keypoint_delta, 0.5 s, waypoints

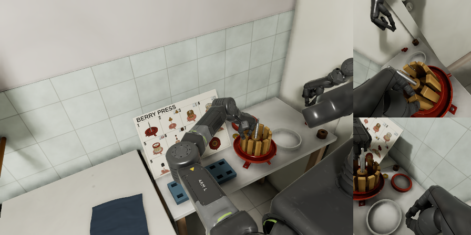R 509 671 859, -13 98 -12, -71 0 71, 0, tips 14 39 123, 19 49 125, 6 44 68, -10 41 61, -21 40 55. L 222 738 757, 1 100 1, -89 2 -45, 1, tips 15 -35 124, 16 -57 126, 6 -45 63, -10 -43 56, -22 -41 50. Base. Camera 883, -7 62 78, 99 10 0

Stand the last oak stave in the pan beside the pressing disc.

R500500500t500503499i500501500m500500500r500500500l500500500 L500511500504501501496501497t502485495i503514495m500500500r500500500l501500500 B500500500
